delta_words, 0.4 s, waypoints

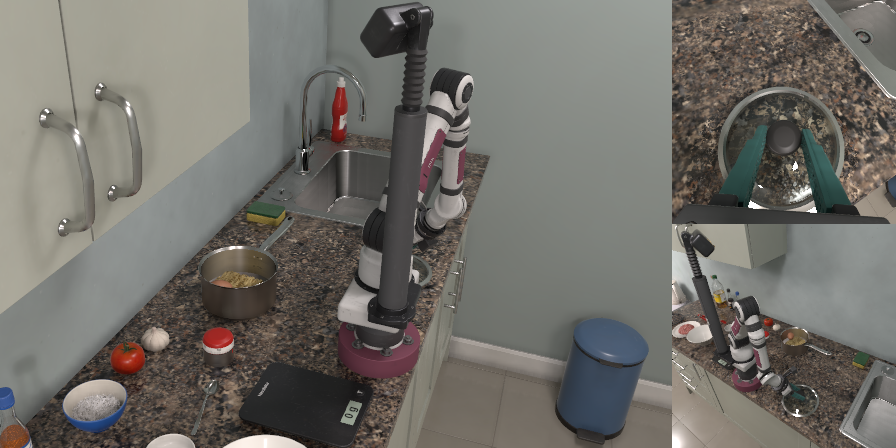R 187 889 1475, -37 81 46, 77 0 63, 40. Camera 949, 2 48 88, 100 -4 0

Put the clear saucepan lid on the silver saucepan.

R left 80 up 68 away 2 ccw 12 close 10
